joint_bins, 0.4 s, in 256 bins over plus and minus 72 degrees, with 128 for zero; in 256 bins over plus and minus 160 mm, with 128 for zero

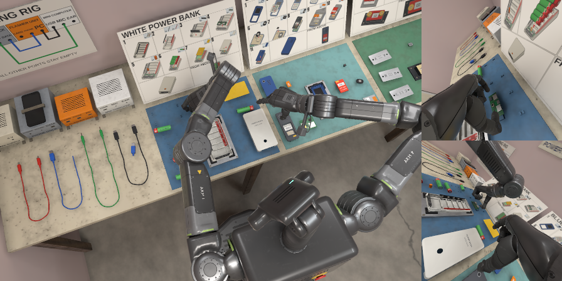R joints 126 64 -120 126 69 -32 35, 484 -161 101, 20 17 -97, 74 62 26, 60, tips 15 -4 125, 15 98 126, 6 44 74, -10 40 66, -21 39 60. L joints 104 -7 -111 40 85 -107 135, 615 68 30, -1 0 -100, 4 -100 0, 32, tips 16 -15 108, 16 -79 109, 6 -44 74, -10 -40 66, -21 -39 60. Torso joints 185. Base. Camera 55 209 1279, 32 -10 -94, -34 -94 -1

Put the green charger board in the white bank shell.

128 128 128 128 128 128 128 160 128 128 128 128 128 128 128 128 128 128 128 128 128 128 128 127 128 128 127 127 129 128 86 128 128 128 128 128 128 128 128 128 128 128 128 128 128 128 128 128 128 128
